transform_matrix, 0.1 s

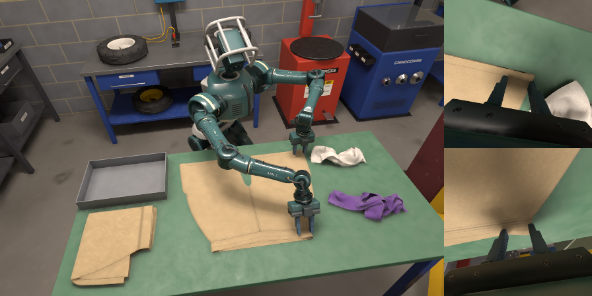R 700 -337 842, 40 -34 -85, 64 77 0, 40. L 454 35 838, 1 0 -100, 64 77 1, 40. Base. Camera 869 -935 1823, -51 52 -69, 74 67 -5
right matrix: -0.649 0.644 0.405 0.700 0.548 0.765 -0.338 -0.337 -0.527 0.003 -0.850 0.842; gripper: 0.040
left matrix: -0.767 0.642 0.007 0.454 0.642 0.767 0.002 0.035 -0.004 0.006 -1.000 0.838; gripper: 0.040
base: 0.000 0.000 0.000

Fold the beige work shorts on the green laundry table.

right matrix: -0.651 0.643 0.404 0.701 0.548 0.766 -0.336 -0.338 -0.525 0.003 -0.851 0.839
left matrix: -0.767 0.641 0.007 0.454 0.642 0.767 0.002 0.035 -0.004 0.006 -1.000 0.835
